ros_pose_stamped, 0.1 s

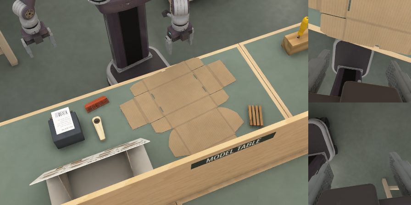R 169 -526 222, 0 0 -100, 0 -100 0, 94. L 436 -1 178, 0 0 -100, 0 -100 0, 94. Base. Camera 1304 -574 1380, -47 23 -85, 50 86 -4
right_pose: {position: {x: 0.1689, y: -0.5260, z: 0.2220}, orientation: {x: 1.000, y: 0.000, z: 0.002, w: 0.001}}
right_gripper: {position: 0.0940}
left_pose: {position: {x: 0.4358, y: -0.0009, z: 0.1781}, orientation: {x: 1.000, y: 0.000, z: 0.002, w: 0.001}}
left_gripper: {position: 0.0940}
base: {forward: 0.0000, left: 0.0000, turn_left: 0.000}

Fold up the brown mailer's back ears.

right_pose: {position: {x: 0.1715, y: -0.5279, z: 0.2200}, orientation: {x: 1.000, y: 0.000, z: 0.001, w: 0.000}}
left_pose: {position: {x: 0.4391, y: -0.0027, z: 0.1764}, orientation: {x: 1.000, y: 0.000, z: 0.001, w: 0.000}}
base: {forward: 0.0329, left: -0.0190, turn_left: -0.023}
